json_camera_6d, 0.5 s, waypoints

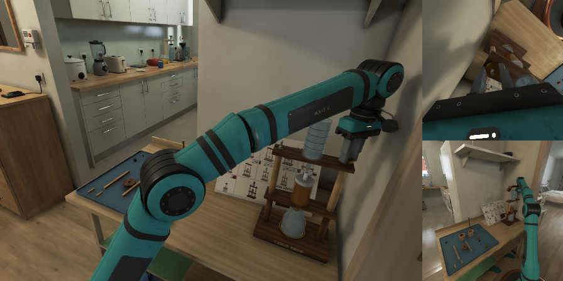R 396 49 650, -4 90 44, -94 11 -32, 27. Base. Camera 676, 4 -90 -44
{"arm": {"position": [0.396, 0.049, 0.650], "rotation": [0.334, 0.426, -0.841, -0.942, 0.114, -0.316], "gripper": 0.027}, "base": [0.000, 0.000, 0.000]}

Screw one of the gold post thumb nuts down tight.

{"arm": {"position": [0.396, 0.049, 0.650], "rotation": [-0.102, 0.432, -0.896, -0.994, -0.081, 0.074], "gripper": 0.019}, "base": [0.000, 0.000, 0.000]}
